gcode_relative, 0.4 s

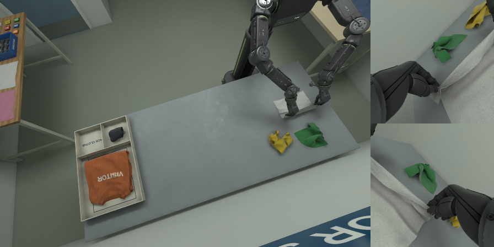R 668 -130 67, 9 1 -100, 98 15 9, 0, tips 13 41 104, 19 46 107, 3 40 104, -10 38 102, -23 40 92. L 654 78 68, 8 -1 -100, -100 2 -8, 0, tips 11 -35 104, 19 -41 105, 3 -40 107, -10 -38 102, -23 -40 92. Base. Camera 945 -894 1187, -35 3 -93, 28 96 -7

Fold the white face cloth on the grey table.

T1 G91 G1 X-31.4 Y-0.9 Z-1.4 A-0.8 B5.3 C-0.2 S0.0
T2 G91 G1 X-31.6 Y-0.9 Z-1.2 A-0.1 B5.1 C0.1 S0.0
